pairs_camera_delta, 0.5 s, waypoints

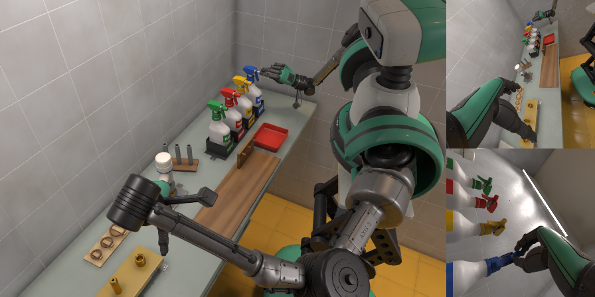R 180 -335 1515, -90 -32 31, -31 -8 -95, 8, tips 15 35 125, 24 60 126, 6 57 125, -10 41 59, -21 41 53. L -116 148 679, 1 74 67, 11 66 -74, 96, tips 15 12 123, 21 -106 124, 4 -106 125, -13 -107 122, -28 -104 102. Base. Camera 1823, -2 -74 -67

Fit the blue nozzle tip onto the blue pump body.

R: position x=-8 y=-3 z=+4 rotation rx=+0.0 ry=-0.5 rz=+0.0 grip=-8 thumb thumb_x=+1 thumb_y=+8 thumb_z=-2 index index_x=+0 index_y=-4 index_z=-1 middle middle_x=+1 middle_y=-3 middle_z=-1 ring ring_x=+0 ring_y=+0 ring_z=+0 little little_x=+0 little_y=+0 little_z=+0 | L: position x=+0 y=+0 z=+0 rotation rx=+0.1 ry=-0.5 rz=-0.5
